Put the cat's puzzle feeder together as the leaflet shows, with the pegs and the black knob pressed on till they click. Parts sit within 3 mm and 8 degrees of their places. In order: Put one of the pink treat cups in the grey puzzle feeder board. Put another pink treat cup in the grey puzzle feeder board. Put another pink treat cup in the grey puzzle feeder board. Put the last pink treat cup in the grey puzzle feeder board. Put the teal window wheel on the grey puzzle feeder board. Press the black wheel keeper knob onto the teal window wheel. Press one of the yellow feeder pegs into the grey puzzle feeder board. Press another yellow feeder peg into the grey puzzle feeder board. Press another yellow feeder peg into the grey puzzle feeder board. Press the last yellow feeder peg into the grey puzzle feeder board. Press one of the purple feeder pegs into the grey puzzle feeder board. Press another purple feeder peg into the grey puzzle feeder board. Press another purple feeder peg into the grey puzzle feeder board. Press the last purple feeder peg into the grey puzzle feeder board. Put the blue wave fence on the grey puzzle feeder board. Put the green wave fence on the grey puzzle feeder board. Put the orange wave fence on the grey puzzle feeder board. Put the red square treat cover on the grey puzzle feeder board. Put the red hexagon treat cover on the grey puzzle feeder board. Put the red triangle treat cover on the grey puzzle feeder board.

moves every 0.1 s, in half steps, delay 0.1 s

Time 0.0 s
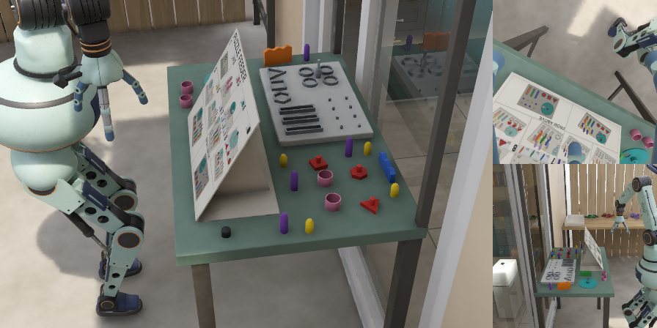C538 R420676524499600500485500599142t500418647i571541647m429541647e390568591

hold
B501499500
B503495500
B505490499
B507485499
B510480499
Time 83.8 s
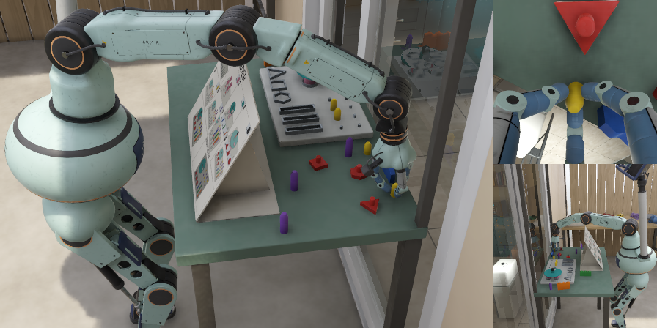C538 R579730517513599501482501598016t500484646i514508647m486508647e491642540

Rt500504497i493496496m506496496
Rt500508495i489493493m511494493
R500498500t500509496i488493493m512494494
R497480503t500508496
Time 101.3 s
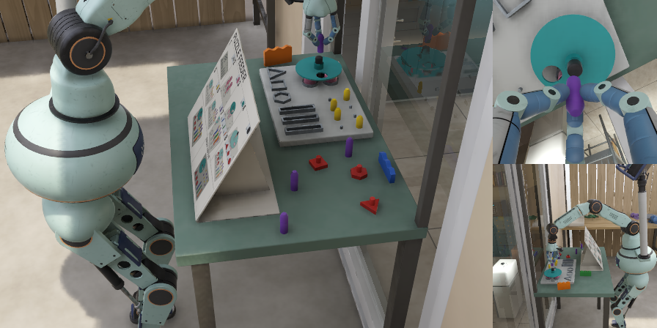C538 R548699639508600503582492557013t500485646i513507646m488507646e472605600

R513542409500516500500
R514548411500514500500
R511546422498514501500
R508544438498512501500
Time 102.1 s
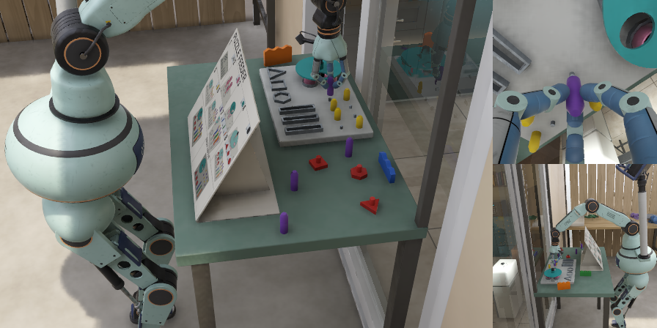C538 R551716611508600501590492542013t500485646i513507646m488507646e478606587

hold
R500506500t500511495i486492492m514492492
R500514500501500502500t500519489i476486483m523486483
R500516500t500525485i470482476m530483476
R500516500t500525484
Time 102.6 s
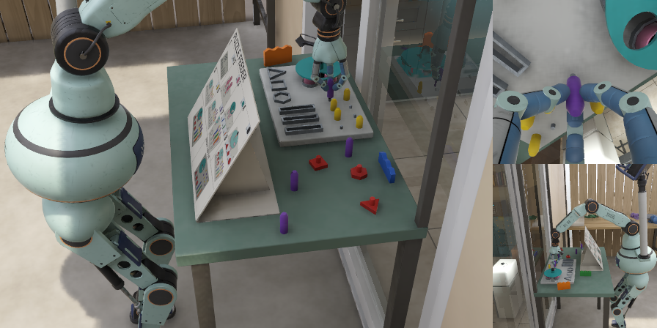C538 R551718611508600501590493542012t500486646i512507646m488507645e479608588

R500516500i470483476
R500518500t500524485
R500522500
R500524500
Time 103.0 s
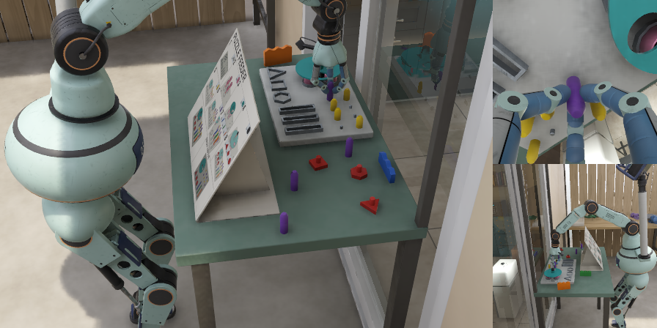C538 R551720611508600502590493542011t500487645i512507645m489507645e479609588

R500522500
R500514500
R500506500500500500500
R500500500
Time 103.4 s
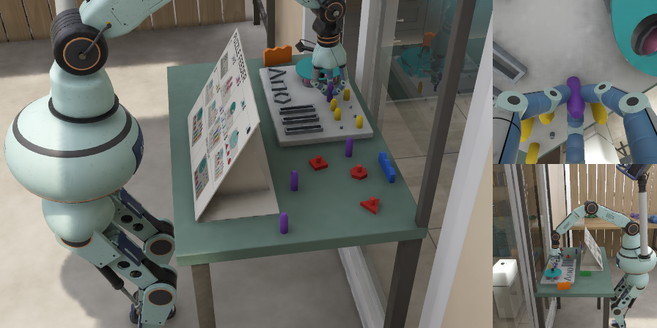C538 R551722611508600502590492542011t500487645i512507645m489507645e480610588

R502498499
hold
hold
Rt500513494i483490490m516490490
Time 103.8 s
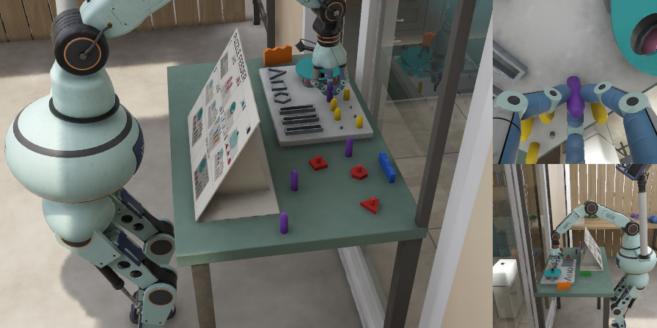C538 R551721611508600502590493542011t500487645i512507645m489507645e480609588

Rt500501500i499500500m501500500
Rt500498500i502501500m498501500
Rt500496499i503502499m497502499
hold
Ri501501500m498501500
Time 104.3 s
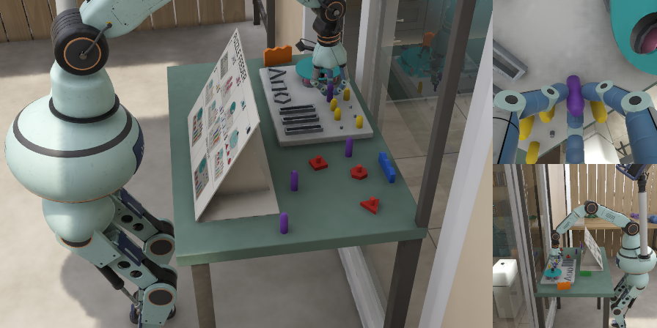C538 R551721611508600502590492542017t500483645i515509646m486508646e480609588

Ri502501501m498501501
Rt500498501i502501501m497501501
Ri502501501
Rt500498502m498501501
Ri502501500
hold
Rt500499500i501500500
R500490500
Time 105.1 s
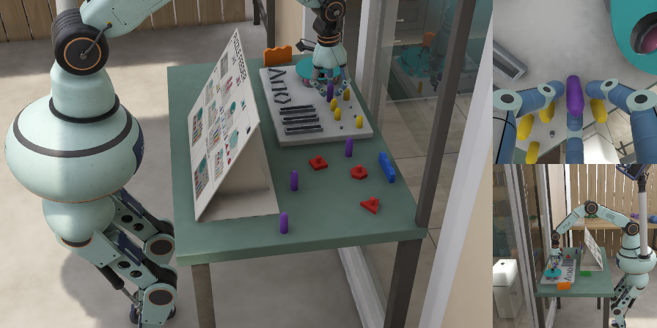C538 R551721611508600502590492542026t500479647i518511646m482510647e480609588

R500470500
R498456494500502500500t500498500i501501500m498501500
R492456484501506502500
R486464458501514502500t500499500
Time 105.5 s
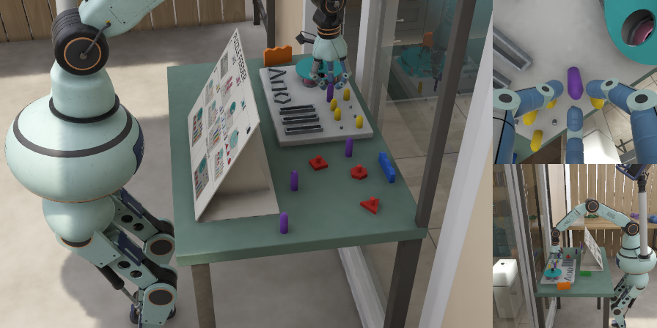C538 R551714610508600502591492541028t500477647i519511647m481511647e478606587

R477476432501524502500
R470486413501530504500
R468492405501532504500
R467496403501534504500
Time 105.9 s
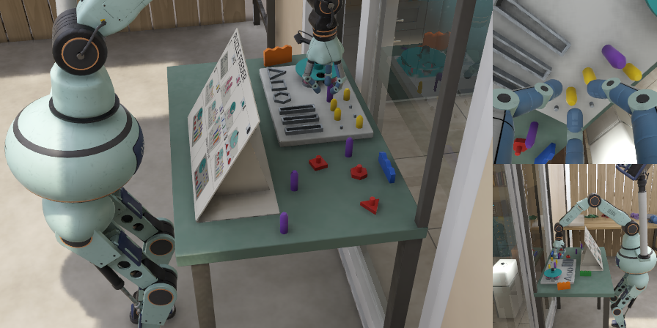C538 R545710594506600501597493523030t500477647i520512647m480511647e474597580

R467500403501534504500
R466500402499534504500
R466500402499534504500
R467500403499534504500
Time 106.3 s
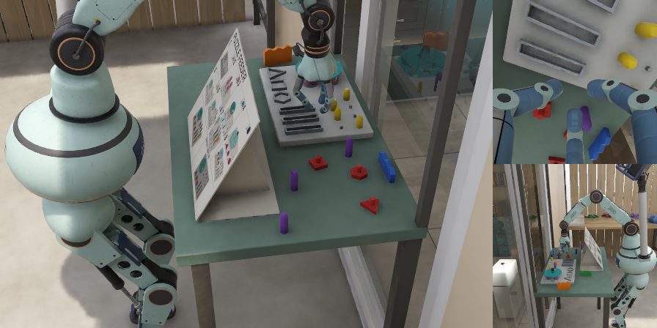C538 R537709573504600501600496497030t500477647i520512647m480511647e470591570

R467500403499534504500
R468502405499532503500
R466504402499534503500
R467506403499534504500
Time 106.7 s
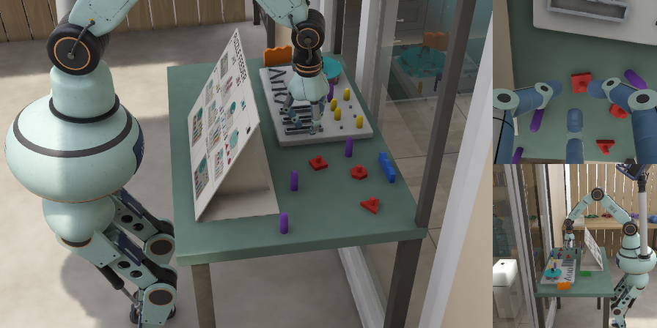C538 R530710552503600501596498472030t500477647i520512647m480511647e467588560

R467508403499534504500
R468514412499530503500
R473518427499526503500
R482522447499518503500
